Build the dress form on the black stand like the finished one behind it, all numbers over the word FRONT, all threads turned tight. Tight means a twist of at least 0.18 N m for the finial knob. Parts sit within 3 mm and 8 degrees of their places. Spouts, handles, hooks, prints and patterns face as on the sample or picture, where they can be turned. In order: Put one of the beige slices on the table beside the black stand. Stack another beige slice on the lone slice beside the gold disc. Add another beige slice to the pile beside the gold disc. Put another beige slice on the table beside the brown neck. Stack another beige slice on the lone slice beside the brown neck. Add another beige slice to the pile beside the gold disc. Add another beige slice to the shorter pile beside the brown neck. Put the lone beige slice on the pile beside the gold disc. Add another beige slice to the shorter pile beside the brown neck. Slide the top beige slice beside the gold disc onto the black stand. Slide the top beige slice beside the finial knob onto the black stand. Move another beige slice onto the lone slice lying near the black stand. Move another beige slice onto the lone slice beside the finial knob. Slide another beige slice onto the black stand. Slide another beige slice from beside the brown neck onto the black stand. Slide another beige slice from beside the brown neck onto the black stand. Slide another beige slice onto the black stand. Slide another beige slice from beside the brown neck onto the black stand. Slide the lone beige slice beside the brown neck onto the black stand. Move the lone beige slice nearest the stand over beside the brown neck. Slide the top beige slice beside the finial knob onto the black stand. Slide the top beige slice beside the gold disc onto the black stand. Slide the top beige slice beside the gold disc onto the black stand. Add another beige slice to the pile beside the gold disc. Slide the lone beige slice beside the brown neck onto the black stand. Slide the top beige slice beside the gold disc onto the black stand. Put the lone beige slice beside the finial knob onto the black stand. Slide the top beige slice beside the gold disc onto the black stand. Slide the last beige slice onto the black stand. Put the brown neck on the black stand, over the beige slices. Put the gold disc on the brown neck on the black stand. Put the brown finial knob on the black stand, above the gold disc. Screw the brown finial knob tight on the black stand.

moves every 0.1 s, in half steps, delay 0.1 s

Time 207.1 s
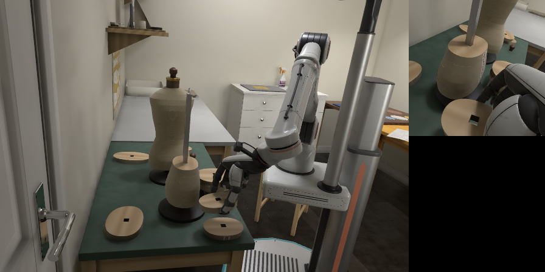C518 R523622460468594488469502595054t522515677i521618678m509562591r486558581l469558573e594503515

R490394515497464497500
R494396517496462499500
R489396517496464499500t502542492r499502499
R485398518498464499500
R482400519497464501500
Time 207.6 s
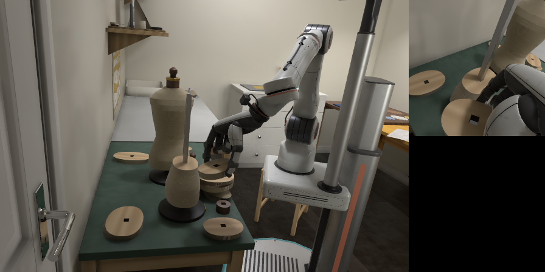C518 R519592463481595475436508577055t522515677i521618678m509564589r486561580l469559573e604495539

R482400519497462503500
R484402520497462503500
R484400520497464503500
R486400520497464503500
R485400522496464505500
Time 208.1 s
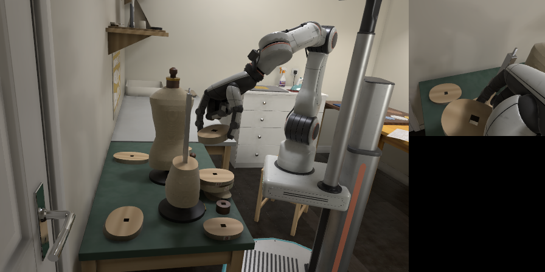C518 R515565468491594467414509549055t522515677i521618678m509564589r485561580l469559572e615495557

R484402526496464505500
R483402530495464507500
R479408533495464507500
R475416540497464507500
R464426544497462507500
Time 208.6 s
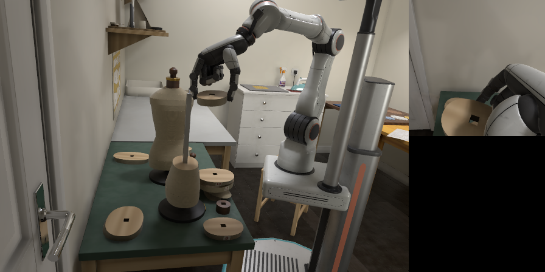C518 R510539474499592462402506517055t522515677i521618678m509564589r485561580l469559572e624496562

R453446553495464507500
R440468559493466508500
R444494552495472507500
R456516539496482505500
R477526521497490503500
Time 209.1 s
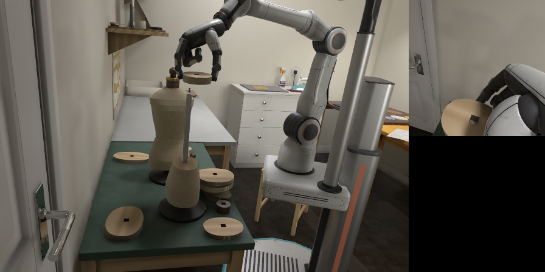C518 R497530487506591459401501486055t522515677i521618678m509564589r485561580l469559572e622495554

R494524511
R500514504
Rt501542492
R502500501
hold
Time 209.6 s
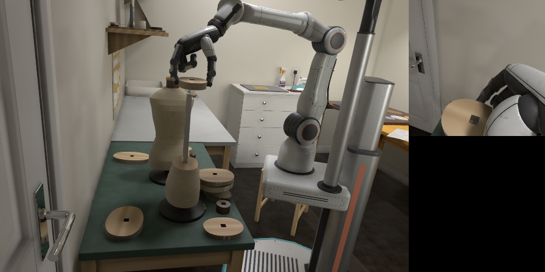C518 R495534489507591458401500483055t521515677i521618678m509564589r485561580l469559572e621495553

hold
hold
R497500503497502507500
R495502502493504512500
R497510501494502511500
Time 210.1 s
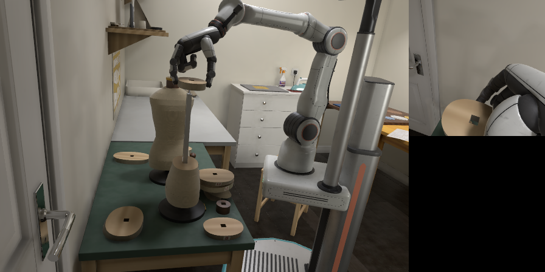C518 R494535489503590457401496484055t520515677i521618678m509564589r485561580l469559572e622495553

R499518502496502505500
R499522502
R501518503
R501516503
R502518501
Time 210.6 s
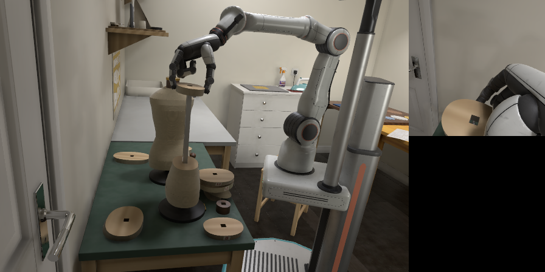C518 R494539488500589455401492485055t520515677i521618678m509564589r485561580l469559572e625496554

R502526501
R501542503
R501568503
R501590503
R501604503
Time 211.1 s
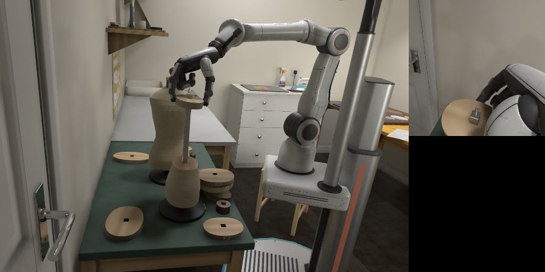C518 R494552488500589455401493485055t520515677i521618678m509564589r485561580l469559572e625496554

R501604503t503542493
R501600503
R501602503
R501604503
R501600503
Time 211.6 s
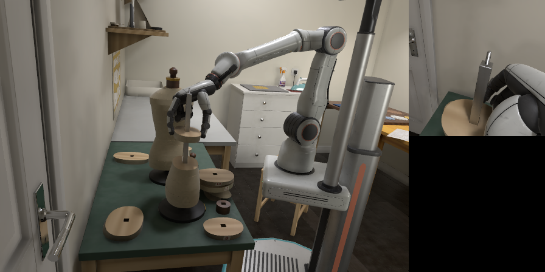C518 R494577488500589455401493485055t520515677i521618678m509564589r485561580l469559572e621495553

R501586503
R503570503
R503546503
R501526503
R501514503
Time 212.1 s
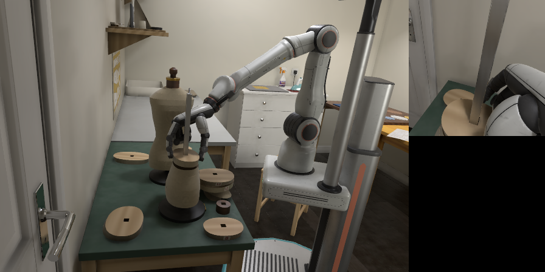C518 R494599489500589455401493485055t520515677i521618678m509564589r485561580l469559572e613494551

R501508503
hold
hold
hold
R501498503500500500500
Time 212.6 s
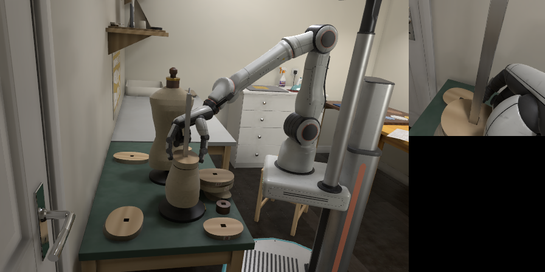C518 R494600489500589455401493485055t522515677i521618678m509564589r485561580l469559572e611494550

hold
hold
hold
R501498503500500500500
hold
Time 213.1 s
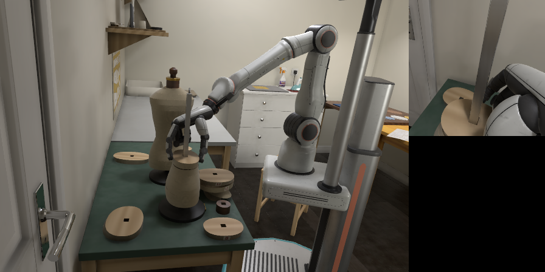C518 R494600489501589455401494485055t522515677i521618678m509564589r485561580l469559572e611494550

hold
hold
Rt501540493i504459492
R502500501499500502500t500519498i501480498
R503502499497498503500t500499500i500500501
R503502499495498502500i500501500r501500500l499500500
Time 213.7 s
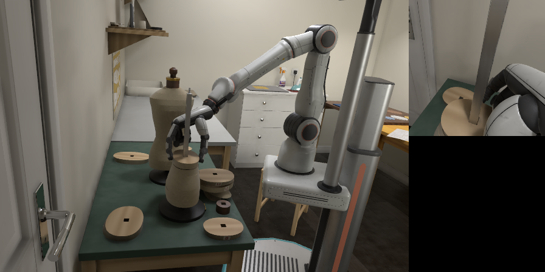C518 R494600489501589455401493485055t522514677i521618678m509564589r485561580l469559572e611494550

Rt500498500i500501500
R500496500496500500500t500499500i500501500
R501492503t500497500i500502500
R502476507t500491500i501509500m500498506r499498505l502498505
R504458512498502499500t499487500i500513500m500497510l501499505
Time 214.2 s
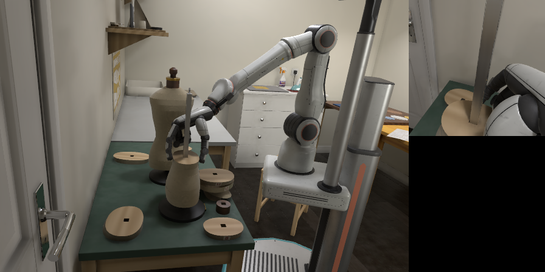C518 R494599489501588452401493485061t522511677i521622678m509564589r486561580l467559573e611494550

R516452519501508496500t499485500i500516500m500497511r500496506l501499505
R531458525503516493500t500489500i500511500m500500509r500498507l502497505
R540466525503520491500t500494500i500505500m500501506r500499507l502497505
R543480522503522491500r500500506l501498504
R544490519504522489500m500500502l500500503
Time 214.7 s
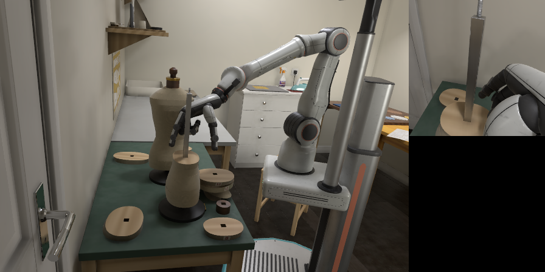C518 R500589494499588453400498498086t521493677i521640678m509562604r486557591l470555582e625496554

R548494514504522489500r500500502
R550496508503522491500t500501500l500501502
R554498503503522491500r500500501
R556500499503522491500
R555504491503522491500l501500500
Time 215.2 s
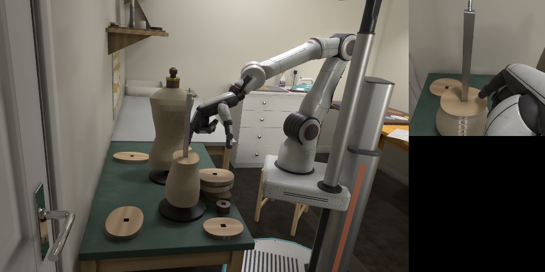C518 R514588497496589455402506519085t521494677i521640678m509561605r486557594l469556585e639500562

R555510484503524491500
R551518478503526491500
R543532471505526493500
R535544462505528493500
R526556452504530495500
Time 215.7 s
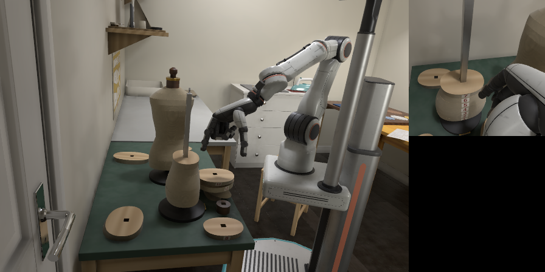C518 R526593492491591459410510543085t521494677i521640678m509561605r486557594l470556585e639503574

R518566447503532497500
R513574443504532500500
R506576443504530501500
R504576444501528503500
R503574446501528503500
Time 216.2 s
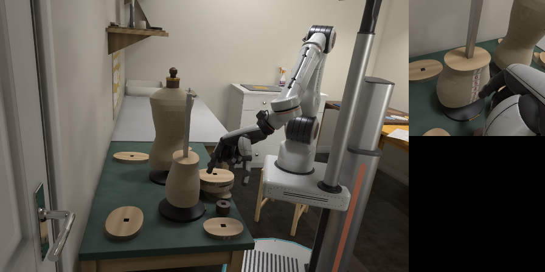C518 R529611478479592468427507568085t521494677i521640678m509561605r486557594l470556585e614495558

R503574446502528505500
R504574444504526508500
R508572445503524510500
R507564458504518508500
R506556472502510505500
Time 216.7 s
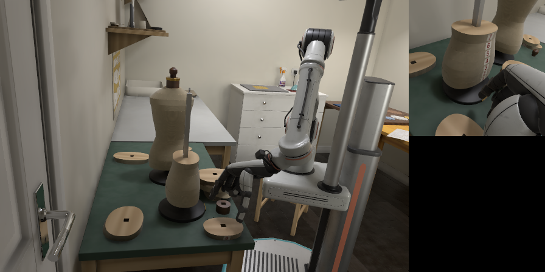C518 R529629464466591477445501583085t521494677i521640678m509561605r486557594l470556585e599499522

R503542486499504502500
R502526494
R500512500
hold
R501498503500500500500
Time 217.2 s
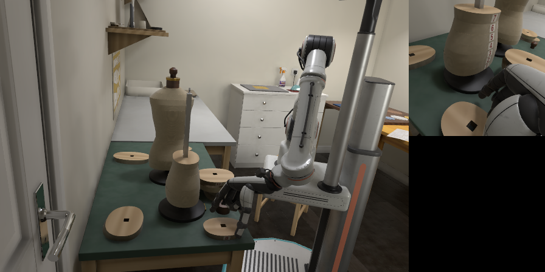C518 R530640460463591480449498586085t521494677i521640678m509561605r486557594l470556585e596505510

hold
R499498502
R499500502t500502500i500499500
R497510501t500508500i500493500
R498522499500502500500t500511500i500489500
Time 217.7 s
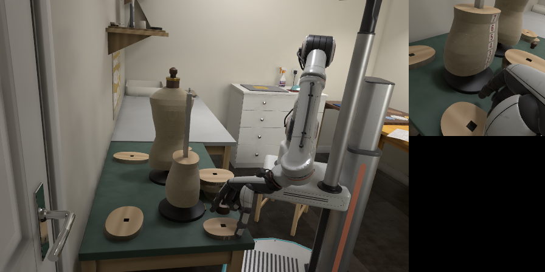C518 R530640460463591480449498586084t521495677i521639678m509561605r486557594l470556585e596505510

R498526499t500511500i500490500
R500524500t500511500i500491500
R501516503t500511500i500490500
R501510503t500499500i500501500
Rt500512500i501488500m500500498r500500498l500500498
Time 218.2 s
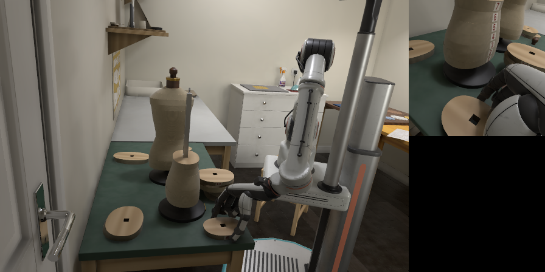C518 R530646460462591480450498587063t522509677i521626678m509561605r486557594l470556585e595508505

Rt501528498i502472499m500500495r500500496l500500496
Rt501541495i503459496r500500496l501500496
Ri503462496m500500495r500500496l501501496
R499498504t501543494i503458494m500500495r500500496l501501496
R497482503r500500496
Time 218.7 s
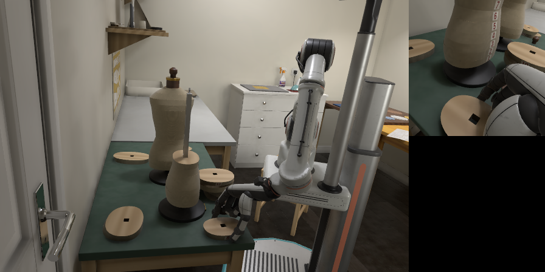C518 R530646460463591480450499587060t522511677i522623678m509561600r486557589l470556580e594508505

R494460504501496498500t502543494i503457494m500500496r500501496l500501497
R488428510498488493500t504542494m500500496r500501496l500501497
R480402518496478488500
R480390520494472487500m500501496r499501496l500501497
R486390520496470488500
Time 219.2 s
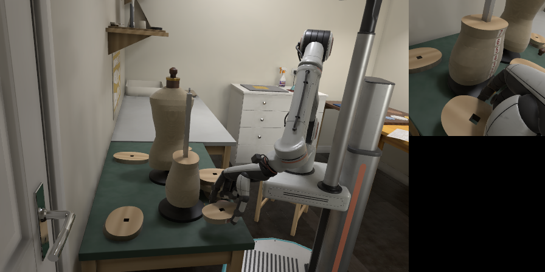C518 R527629462471592474440504580059t521512677i521623678m509562593r486558583l470558575e597501520

R492390516498468493500
R493390512500468496500m500502498r500502499l500501499
R489392511501468498500
R484394513501466498500
R479394518500466500500r499502499
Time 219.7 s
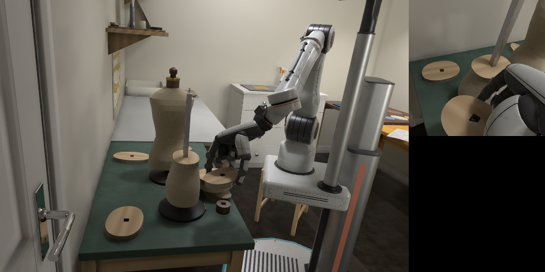C518 R525600465487593467419509558061t521512677i521623678m509564589r486560580l469559573e610494549

R475394521500466500500
R473392520499466502500
R475394523499466502500
R476394523499466504500
R479394522499466504500
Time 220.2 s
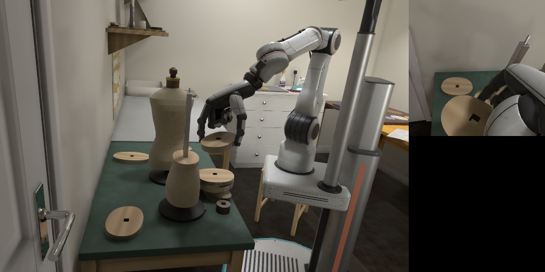C518 R519572470498593464405510530061t521512677i521623678m509564589r485561580l469560572e621496563

R481394523499466504500
R480396525496464505500
R477396528495464507500
R474400529497464507500
R467410532495464507500
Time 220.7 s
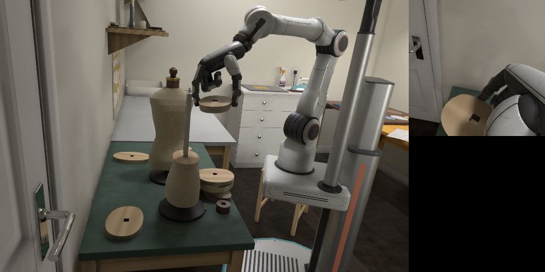C518 R514547475506592462400507501061t521512677i521623678m509564589r485561580l469560572e628497562

R458426538495464507500
R442450547493462506500
R432472551494464504500
R436500545494472504500
R453520534495482502500
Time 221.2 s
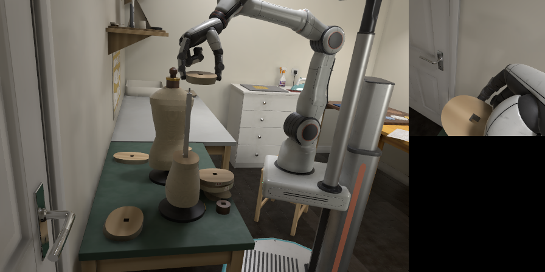C518 R499529487515591461407500464061t521512677i521623678m509564589r485561580l469560572e619495552

R476528519497492501500
R493524506
R504514501
Rt505542494
hold
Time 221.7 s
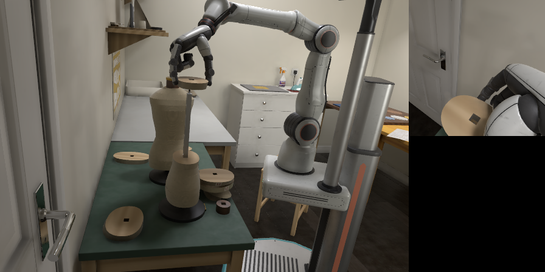C518 R495534490517590461409499459061t521512677i521623678m509564589r485561580l469560572e613494550

hold
hold
R501500503500498500500
R504500501
hold
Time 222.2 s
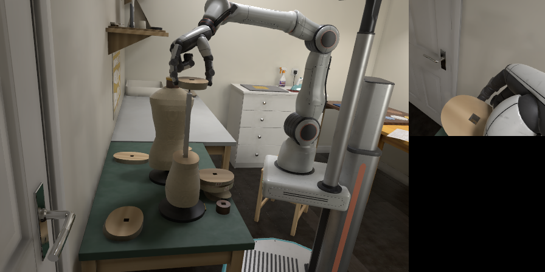C518 R495535490517590461409499458061t523512677i521623678m509564589r485561580l469560572e613494550

hold
hold
R496498500
R492500499t502542494
R494510500499500502500
R499518502
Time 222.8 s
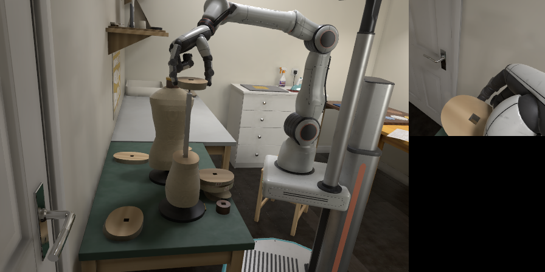C518 R494535489517590461409499458061t522512677i521623678m509564589r485561580l469560572e612494550

R501520503
R501518503
R502516501
R502516501
R501528503
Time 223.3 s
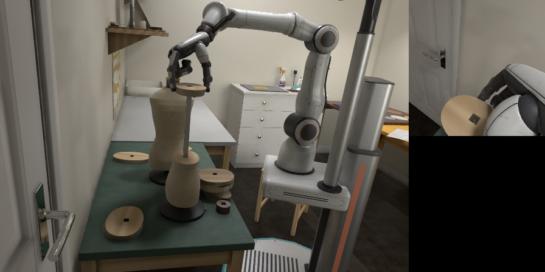C518 R494539489517590461409498458061t522512677i521623678m509564589r485561580l469560572e612494550

R501542503
R501562503
R501580503
R501594503
R501592503
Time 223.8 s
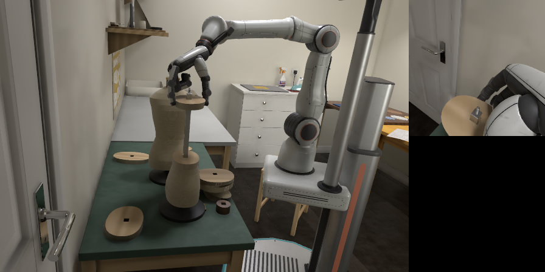C518 R494553489516590461409498458059t523513677i521622678m509564589r485561580l469560572e613494550

R500590504
R501590503
R501590503
R501588503
R501578503t501541493
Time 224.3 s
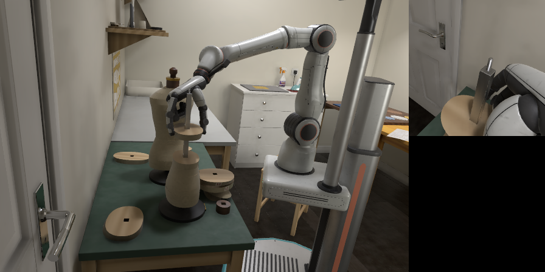C518 R494578489517590461409498458059t523513677i521622678m509564589r485561580l469560572e609494550

R503564503
R503544503
R501528503
R501516503
R502508501
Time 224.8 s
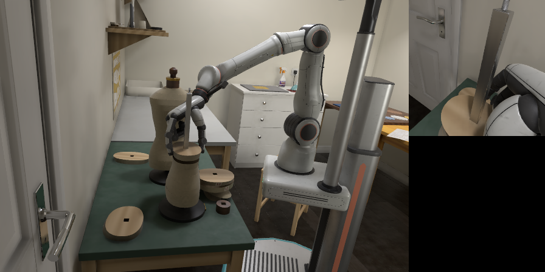C518 R494594489517590460409498458059t522513677i521622678m509564589r485561580l469560572e604495549

hold
hold
hold
R501500503500506500500
R503504503500510500500
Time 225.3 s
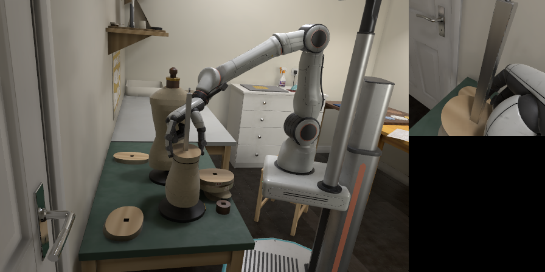C518 R494595489516590461409498458059t522513677i521622678m509564589r485561580l469560572e603495549

R503502503500508500500
R501500503
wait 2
Rt501521499i502479499
R502500501498500499500t499500500i500499500
R501500503496500499500t500499500i500501500
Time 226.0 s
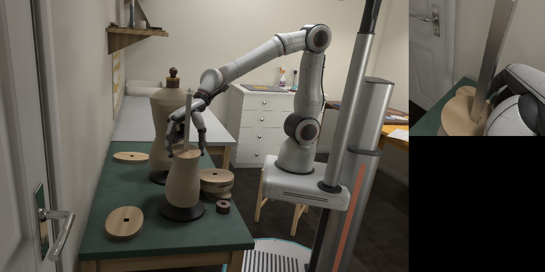C518 R494595489514590460407498463059t521513677i522622678m509564589r485561580l469560572e605495549

Rt500499500i499501500
R501498503497500497500t501499500i500501500
R501494503t500498500i500502500
R498478506t500489500i500509500m500498506r500497504l501497503
R493458508500498500500t500483499i500515500m500497510r501495505l500498504
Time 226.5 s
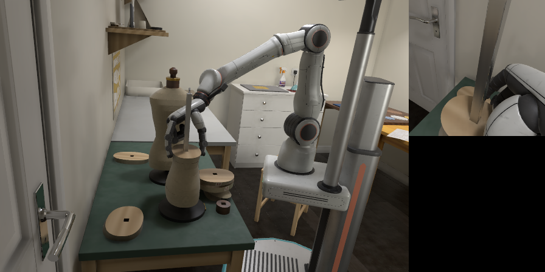C518 R494595489516589457407499463064t521510677i521625678m509564589r485561580l469560572e604495549

R473444505503486503500t500483499i500516499m500497511r500498508l501497508
R452446497508474507500t500485499i500514498m500500509r500499505l501500505
R438462488510468508500m500501506r500500504l501500503
R435480480509466510500i500504499m500501504r500500503l500500502
R436490478511464511500i500499500r500500503l500500502
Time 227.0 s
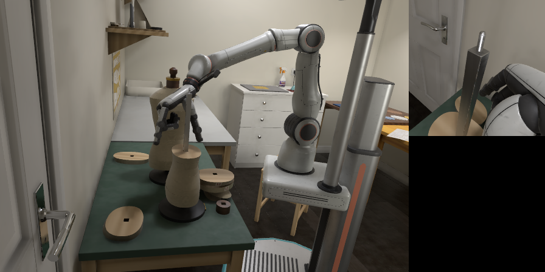C518 R485584489518592465414497448097t521486676i521647677m509562603r486557588l469557580e596496548

R436494476510464512500r500500503l500500502
R439504475508466512500m500500501r500500503l501500502
R442514472507466511500r500500503
R450532469507466511500l501499502
R459548466504466512500
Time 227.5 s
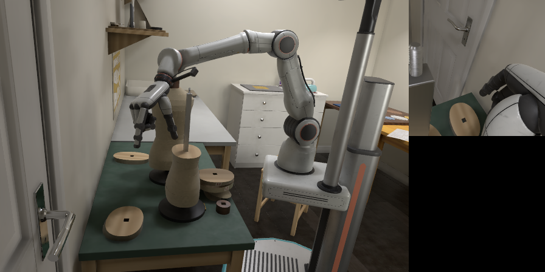C518 R467584483519596481437497422097t521485676i521646677m509562605r486557593l470556583e572503543

R470564461504466512500
R477574459504466512500
R481580459503466514500
R482584457503464514500
R481584459503466514500
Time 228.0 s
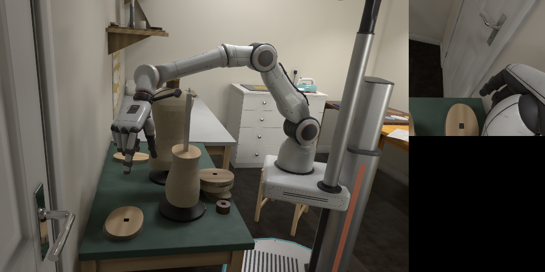C518 R458603473513599492467497406097t521485676i521646677m509562605r486557594l470556584e553516536

R481586459504466512500
R483588460504466512500
R485586460504466512500
R487576472502474511500
R493560485501486509500
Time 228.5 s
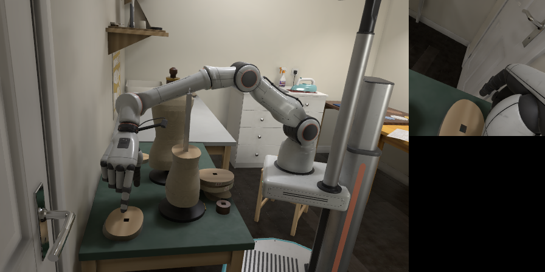C518 R452627462504600500500500400097t521485676i521646677m509562605r486557594l470556584e539535527

R498542495500494504500
R501524498499498502500
R500510500
hold
hold
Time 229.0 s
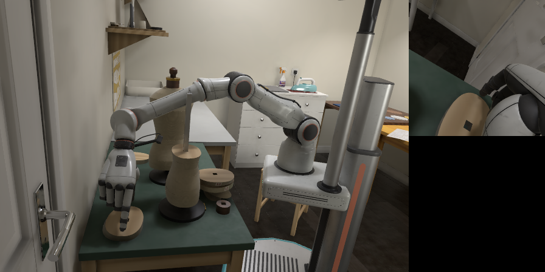C518 R451638459501600501508501400097t521485676i521646677m509562605r486557594l470556584e536542524

hold
hold
hold
R502496501
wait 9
Rt500499500i501503499m500500501
Rt500490496i502514494m499503514r500501508l500499502
Rt498478489i505531483m497536545r497516539l500500524
Rt500469480i507531477m496591550r492564563l495530558
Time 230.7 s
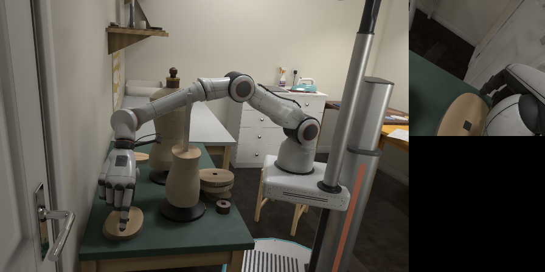C518 R451638459501600500508500400102t521483675i522650675m509562609r486557595l470555585e536542524

Rt500473479i506522480m498607529r491616543l488591553
Rt500483485i504511488m500581500r495609510l485620507
Rt497493492i502506492r503565486l487591475
Rt500497496i501503496m500517492r505522489l497540470
Rt501499498r504508495l501510487
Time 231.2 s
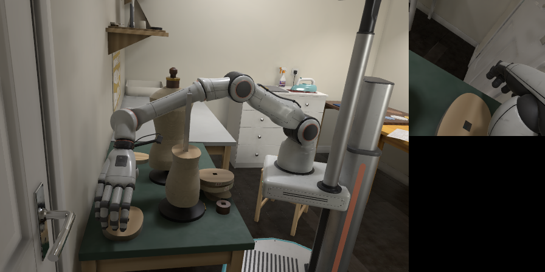C518 R451638459501600500508500400136t520448651i530684650m506676653r478678648l455669628e536542524

Rt502506504i500492509m500498506r502496506l506492509
Rt501510510i500487513m500489512r501489512l505488513
Rt500512512i500487513m500488512r500487512l503488512
Rt500511509i500487511m500488511r500488511
Rt500505504i500494505m500495505r500495505
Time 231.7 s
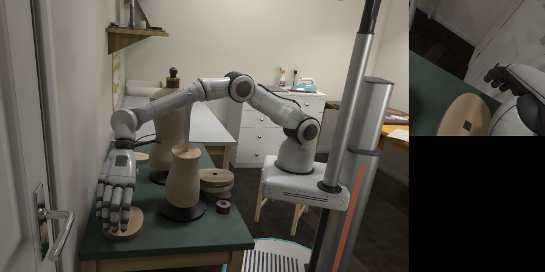C518 R451638459501600500508500400136t521456658i530673659m506674660r483675655l460664633e536542524

Ri500495503m500495504r500495504
Rt500501500i500498501
Rt500501500
Rt500502501
hold
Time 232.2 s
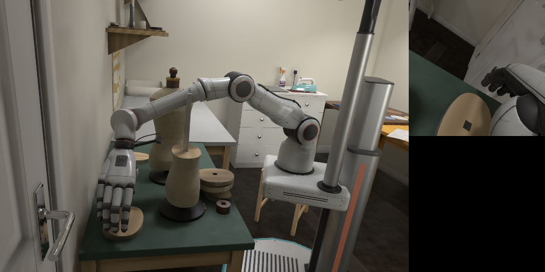C518 R451638459501600500508500400136t521463662i530665666m506667667r483667661l461659637e536542524

Rt500501500
Rt500503501
Rt500504502i500497502m500498501
Rt500502500i500500501m500499500
Rt501500500i500501500
